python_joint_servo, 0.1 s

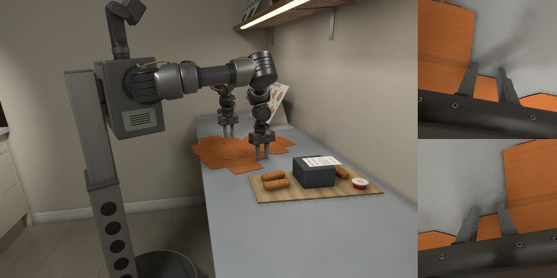R joints 95 19 -124 86 -60 6 75, 560 -206 16, -1 -3 -100, -99 14 0, 30. L joints 91 11 -119 67 -65 10 50, 613 175 17, 1 4 -100, 99 -14 0, 31. Torso joints 780. Base. Camera -138 -1092 490, 42 85 -31, 88 -46 -8
right.servo_j([1.656, 0.330, -2.162, 1.500, -1.046, 0.112, 1.313])
right.gripper.move(0.030)
left.servo_j([1.589, 0.192, -2.084, 1.170, -1.132, 0.182, 0.879])
left.gripper.move(0.031)
torso.move(0.780)
base.move(0.000, 0.000, 0.000)

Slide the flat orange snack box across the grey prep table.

right.servo_j([1.708, 0.375, -2.139, 1.587, -1.077, 0.112, 1.332])
left.servo_j([1.637, 0.243, -2.054, 1.260, -1.165, 0.181, 0.901])
